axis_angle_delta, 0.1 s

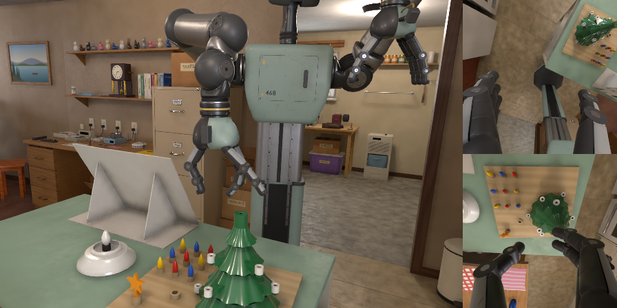R 675 -169 267, 2 3 -100, 21 98 3, 45, tips 0 -35 144, 23 28 146, 0 28 146, -23 101 130. L 511 196 501, 0 0 -100, 0 -100 0, 126, tips 0 76 145, 23 -74 147, 0 -74 147, -23 -74 147. Base. Camera 1304 -83 471, -98 -9 -20, -9 100 2

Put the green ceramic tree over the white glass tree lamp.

right position: 1.6 3.7 1.2; rotation: -0.07 0.11 0.99 0.5; gripper: 4.6; thumb: 0.0 0.2 0.1; index: 0.0 0.2 0.1; middle: 0.0 0.3 0.1; ring: 0.0 0.2 -0.2
left position: 0.0 0.1 0.0; rotation: -0.63 -0.78 0.01 0.1
base: 0.0 0.0 0.0
